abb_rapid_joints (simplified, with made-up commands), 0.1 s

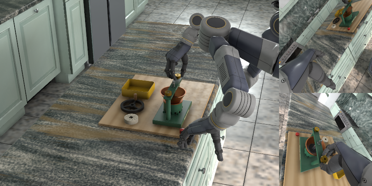R joints 28 32 0 95 36 -109 -51, 485 -299 1041, -1 0 -100, 76 65 -1, 27, tips 17 27 124, 24 68 125, 6 70 125, -10 41 57, -22 40 52. L joints -21 100 102 122 -66 -101 -135, 370 289 1084, 0 1 -100, -82 57 1, 96, tips 15 12 123, 21 -105 124, 4 -106 125, -13 -107 122, -28 -104 102. Torso joints 696. Base. Camera 384 1392 1865, 14 -87 -47, -99 -14 -3
T_ROB_R: MoveAbsJ [27.6,32.2,0.2,95.4,35.6,-108.6,-50.9], v10, fine, tool0;
T_ROB_R: g_MoveTo 26.7;
T_ROB_R: Set_thumb [16.5,26.9,124.1];
T_ROB_R: Set_index [24.1,67.7,125.4];
T_ROB_R: Set_middle [5.5,69.6,125.3];
T_ROB_R: Set_ring [-9.6,40.7,57.2];
T_ROB_R: Set_little [-22.1,40.3,51.8];
T_ROB_L: MoveAbsJ [-21.3,100.0,101.9,121.9,-66.3,-100.9,-135.3], v10, fine, tool0;
T_ROB_L: g_MoveTo 96.0;
T_ROB_L: Set_thumb [15.1,12.3,123.0];
T_ROB_L: Set_index [21.1,-105.3,124.3];
T_ROB_L: Set_middle [4.0,-106.4,125.0];
T_ROB_L: Set_ring [-12.5,-106.9,121.6];
T_ROB_L: Set_little [-28.1,-104.4,102.2];
Set_torso [695.8];
Set_base [0.0,0.0,0.0];

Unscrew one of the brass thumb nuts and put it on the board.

T_ROB_R: MoveAbsJ [22.7,25.4,0.7,106.0,21.1,-100.2,-27.2], v500, fine, tool0;
T_ROB_R: g_MoveTo 28.0;
T_ROB_R: Set_thumb [15.7,25.3,124.1];
T_ROB_R: Set_index [24.0,68.8,125.3];
T_ROB_R: Set_middle [5.5,70.0,125.2];
T_ROB_R: Set_ring [-9.6,40.7,58.2];
T_ROB_R: Set_little [-21.4,40.2,52.9];
T_ROB_L: MoveAbsJ [-21.4,100.0,101.9,121.8,-66.2,-100.9,-135.2], v20, fine, tool0;
T_ROB_L: Set_thumb [15.1,12.0,123.1];
T_ROB_L: Set_index [21.1,-105.7,124.2];
Set_base [-0.1,-0.2,0.0];
